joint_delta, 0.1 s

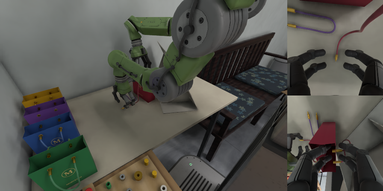R joints -19 32 28 28 139 132 -116, 530 -10 141, -31 2 -95, -4 -100 -1, 18, tips 18 -17 146, 18 17 146, -18 17 146, -18 -17 146. L joints -4 11 2 79 144 112 148, 491 167 26, 0 -1 -100, -100 -1 0, 44, tips 19 30 130, 18 -30 131, -18 -29 130, -18 29 131. Torso joints 820. Base. Camera -17 477 509, 60 -54 -59, -67 -74 -2

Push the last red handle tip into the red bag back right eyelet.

R500500500500500500500491t500505500i500496500m500495500r500505500 L493500494494504484515489t500494500i500505500m500505500r500495500 B500500500
